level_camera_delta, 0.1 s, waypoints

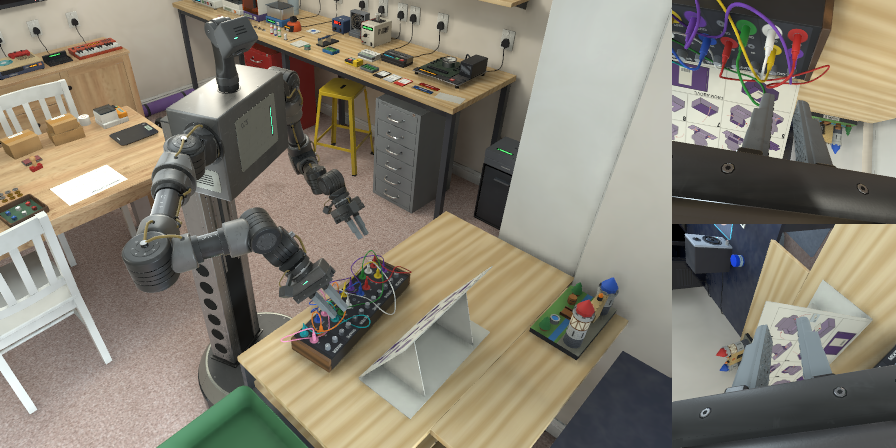R -13 930 853, 64 71 -29, -75 66 -3, 25. L 71 1139 1393, 51 70 -50, 70 0 71, 20. Base. Camera 2115, -1 62 79, 100 2 0

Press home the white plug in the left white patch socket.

R501500501500500500500 L510488515500502501500 B500500500
